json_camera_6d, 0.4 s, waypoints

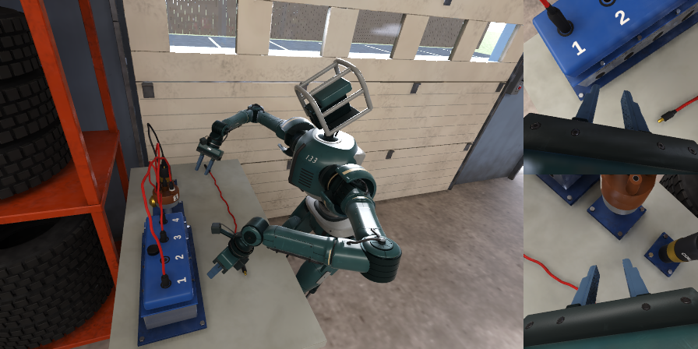R -275 -20 1263, -42 90 12, -90 -43 11, 38. L -137 285 824, -58 65 49, 43 -27 86, 34. Base. Camera 839, 8 -84 -54
{"right": {"position": [-0.275, -0.020, 1.263], "rotation": [-0.148, 0.059, -0.987, -0.896, -0.430, 0.108], "gripper": 0.038}, "left": {"position": [-0.137, 0.285, 0.824], "rotation": [-0.694, -0.710, 0.121, 0.426, -0.268, 0.864], "gripper": 0.034}, "base": [0.000, 0.000, 0.000]}

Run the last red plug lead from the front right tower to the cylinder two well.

{"right": {"position": [-0.281, -0.054, 1.368], "rotation": [0.043, 0.489, -0.871, -0.944, -0.266, -0.196], "gripper": 0.038}, "left": {"position": [-0.098, 0.276, 0.893], "rotation": [-0.679, -0.498, 0.540, 0.676, -0.136, 0.724], "gripper": 0.034}, "base": [0.000, 0.000, 0.000]}
